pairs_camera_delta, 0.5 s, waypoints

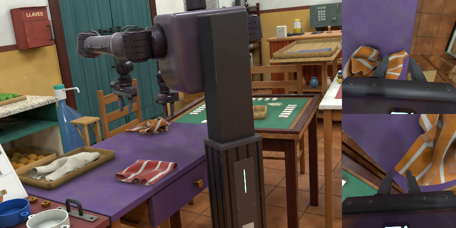R -13 7 2047, 7 94 33, -91 19 -36, 30. L -216 -19 1924, -1 95 32, -81 -19 55, 45. Base. Camera 1341, -11 -96 -24

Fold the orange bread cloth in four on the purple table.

R: position x=+4 y=+29 z=+9 rotation rx=+0.1 ry=+0.6 rz=+0.1 | L: position x=+0 y=+0 z=+0
